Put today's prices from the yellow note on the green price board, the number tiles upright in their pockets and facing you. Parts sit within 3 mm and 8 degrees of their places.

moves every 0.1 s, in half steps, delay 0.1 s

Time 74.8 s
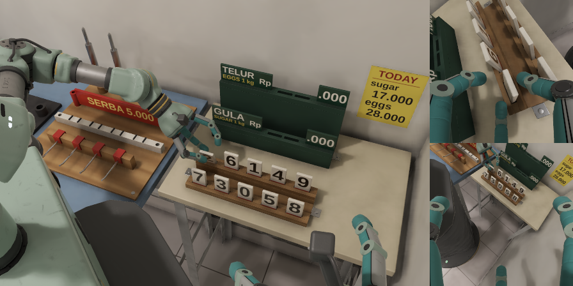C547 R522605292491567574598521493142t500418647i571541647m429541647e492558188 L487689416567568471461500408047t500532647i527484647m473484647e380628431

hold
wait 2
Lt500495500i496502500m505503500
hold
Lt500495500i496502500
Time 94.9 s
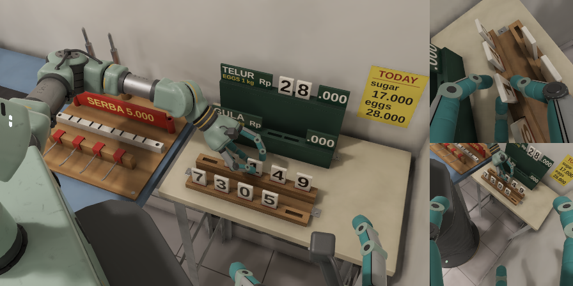C547 R523605292491567574598521493142t500418647i571541647m429541647e492558188 L516690404570565470460500408026t500521647i518489647m481489647e406639435

Lt500495500i495503500m505503500
Lt500495500i495503500m505503500
Lt500495500i495503500m505503500
Lt500497500i495503500m505503500
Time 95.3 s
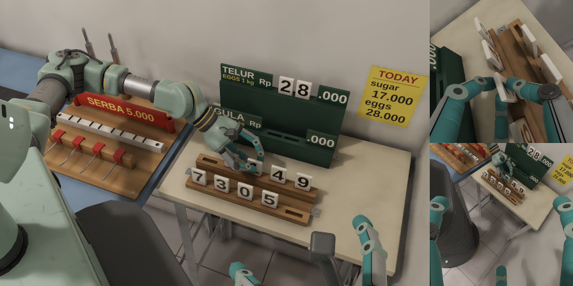C547 R523605292491567574598521493142t500418647i571541647m429541647e492558188 L516690404570565470460500408014t500515647i513492647m487493647e406639435

Lt500500499i494504499m501501499
Li494504499
Lt500493497i494505496m507505496
Lt500482492i484510488m519512488
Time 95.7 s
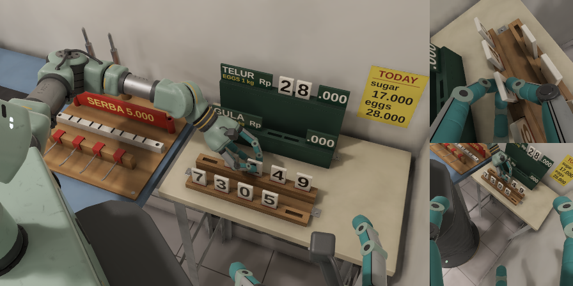C547 R523605292491567574598521493142t500418647i571541647m429541647e492558188 L516690404570565470460500408009t500516647i508495648m489494647e406639435

Lt500474485i475516478m528517478
Lt500472483i473518475m528518476
Lm528518475
Li472518474
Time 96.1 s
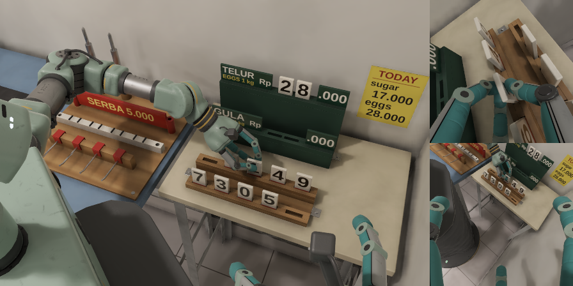C547 R523605292491567574598521493142t500418647i571541647m429541647e492558188 L516690404570565470460500408002t500513646i505495646m495495645e406639435

hold
L498486498
L498468498
L505446509
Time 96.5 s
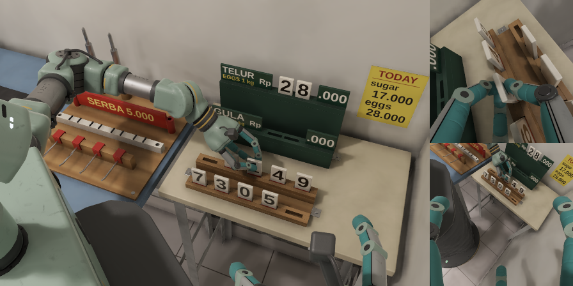C547 R523605292491567574598521493142t500418647i571541647m429541647e492558188 L516689404570565470460500408002t500512646i505495646m495495645e406639435

L514434527
L527430553500502502500
L541432580
L553440596498504502500
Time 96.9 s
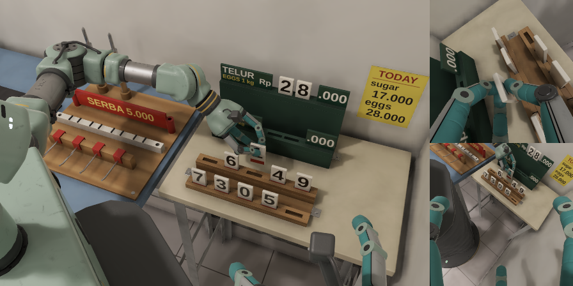C547 R522605292491567574598521493142t500418647i571541647m429541647e492558188 L519679410569566470460500408002t500512646i505495646m495495645e407634436

L558452603498504502500
L553476594
L543500578500502502500
L527524553
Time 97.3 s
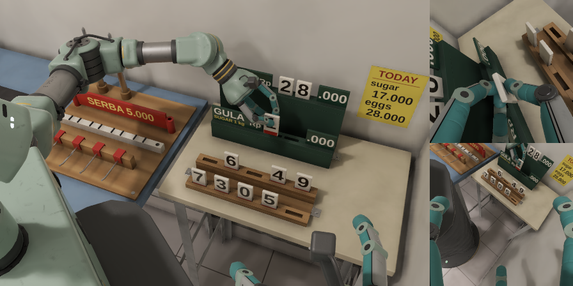C547 R523605292491567574598521493142t500418647i571541647m429541647e492558188 L528672427568566467458498409002t500512646i505495646m495495645e417632436

L513534529
L504530511
L500516502
L498504500
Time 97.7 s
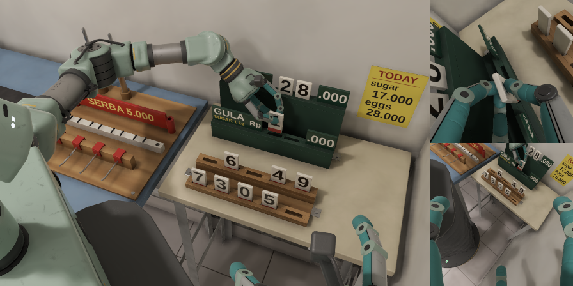C547 R523605292491567574598521493142t500418647i571541647m429541647e492558187 L531678432567566467458498409002t500512646i505495646m495495645e423635435

hold
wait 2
L498500498
L500502498
L500506498
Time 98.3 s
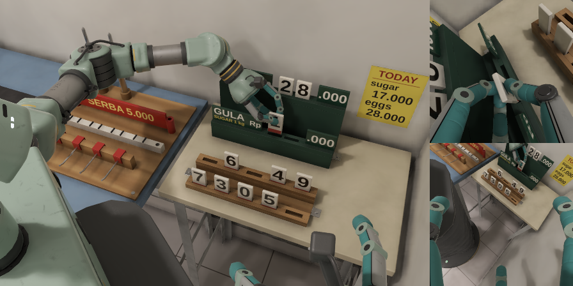C547 R523605292491567574598521493142t500418647i571541647m429541647e492558187 L531678432567566467458498409002t500512646i505495646m495495645e423635435

L500510498
L498510498500500498500
L498510498
L498510500
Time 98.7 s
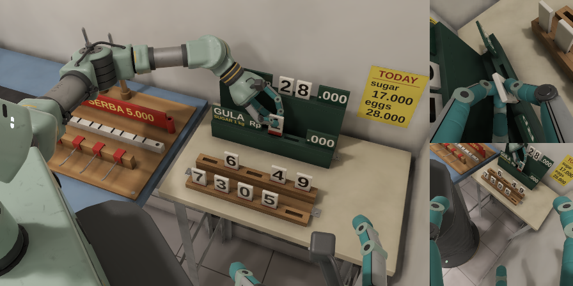C547 R523605292491567574598521493142t500418647i571541647m429541647e492558187 L531680432567566467458498409002t500512646i505495646m495495645e423637435

L498512500
L498512500
L498512498
L498510498
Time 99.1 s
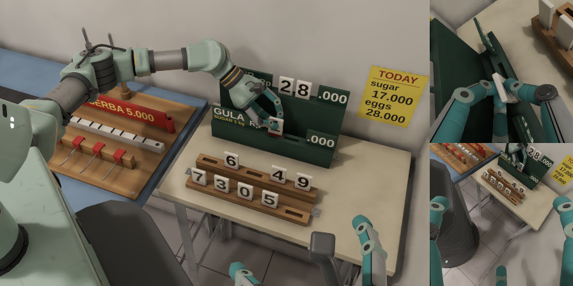C547 R523605292491567574598521493142t500418647i571541647m429541647e492558187 L531682432568566467458499409002t500512646i505495646m495495645e423638434

L498510498
L498508500
hold
hold
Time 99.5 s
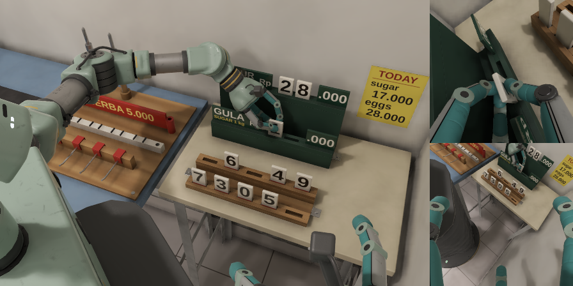C547 R523605292491567574598521493142t500418647i571541647m429541647e492558187 L531685432568566467458499409002t500512646i505495646m495495645e423639434

hold
Lt500486493i485510489m515510490
L498502498t500501500i499500500m501500500
Lt500501500i501499500m499499500
Lt500502500i502499500m498499500
